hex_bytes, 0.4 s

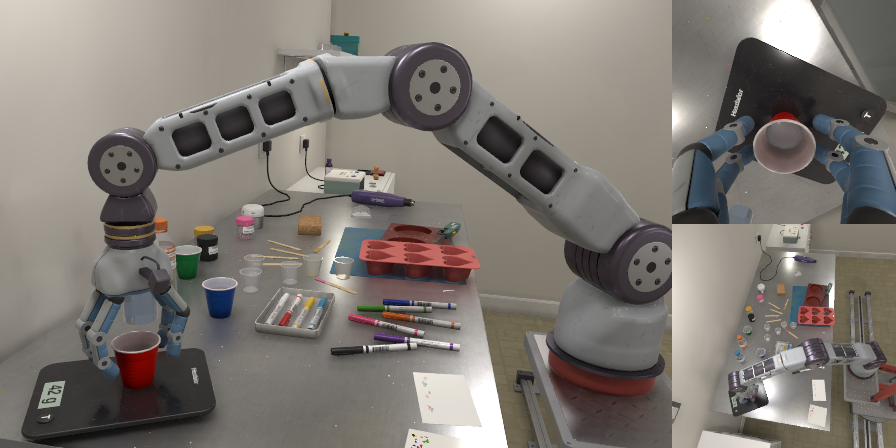R -244 362 663, 1 100 0, -73 0 -69, 64, tips 19 -40 147, 18 40 147, -18 39 146, -18 -40 147. Base. Camera 423, 1 26 97, 100 -5 0

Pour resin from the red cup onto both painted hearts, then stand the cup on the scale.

83E79A5508008008007D8800800800800800800800800800800800800800800800
